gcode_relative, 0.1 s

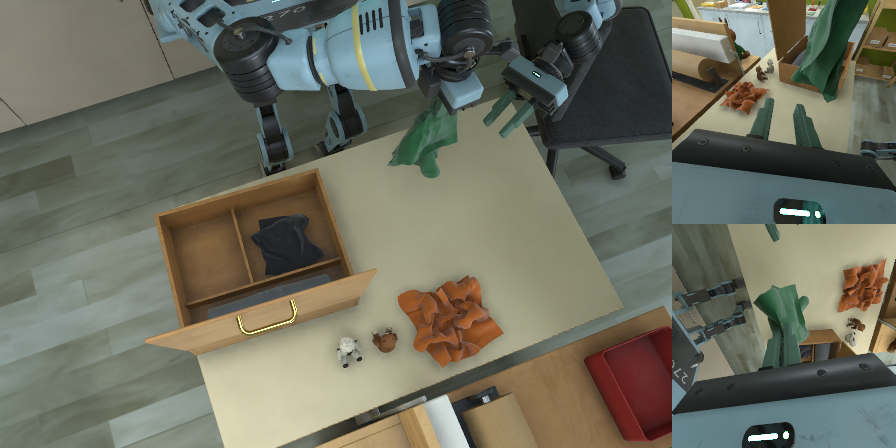R 477 106 1146, 0 0 -100, 100 8 0, 2. L 496 236 1040, 39 -85 -36, -92 -32 -24, 29. Base. Camera 902 -242 2017, -31 13 -94, 35 94 1

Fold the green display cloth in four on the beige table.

T1 G91 G1 X0.0 Y0.0 Z0.0 A0.0 B0.0 C0.0 S4.4
T2 G91 G1 X-1.3 Y-6.3 Z2.8 A-1.0 B-2.9 C-1.5 S28.6
